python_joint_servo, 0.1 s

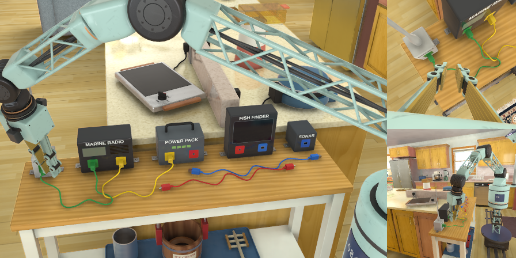R joints 24 64 59 -16 61 115, 912 -478 101, -16 -20 -97, -76 65 -1, 25. Torso joints 236. Base. Camera 694 669 916, -17 -83 -53, -98 19 1
arm.servo_j([0.414, 1.115, 1.038, -0.282, 1.071, 2.009])
arm.gripper.move(0.025)
torso.move(0.236)
base.move(0.000, 0.000, 0.000)

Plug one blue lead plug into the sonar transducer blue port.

arm.servo_j([0.415, 1.125, 1.017, -0.267, 1.106, 2.032])
